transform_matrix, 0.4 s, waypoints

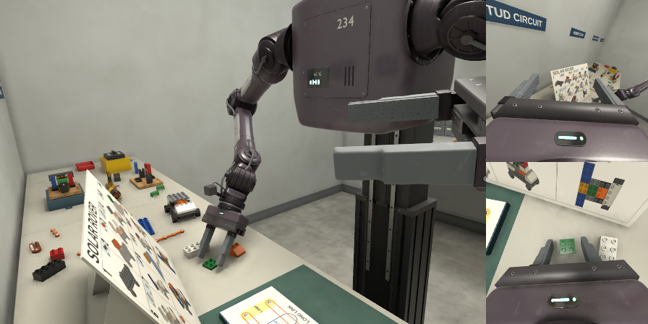R 344 -190 823, 61 20 -77, 31 -95 0, 55. L 415 275 1189, 55 -83 -7, -81 -56 16, 110. Base. Camera 625 431 1233, -52 -82 -25, -84 55 -6
right matrix: 0.730 0.311 0.609 0.344 0.240 -0.950 0.198 -0.190 0.640 0.001 -0.768 0.823; gripper: 0.055
left matrix: 0.172 -0.814 0.554 0.415 0.032 -0.558 -0.829 0.275 0.985 0.160 -0.070 1.189; gripper: 0.110
base: 0.000 0.000 0.000

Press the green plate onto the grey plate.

right matrix: 0.730 0.311 0.609 0.344 0.240 -0.950 0.198 -0.191 0.640 0.001 -0.768 0.818; gripper: 0.014
left matrix: 0.171 -0.815 0.554 0.415 0.031 -0.558 -0.829 0.275 0.985 0.159 -0.070 1.189
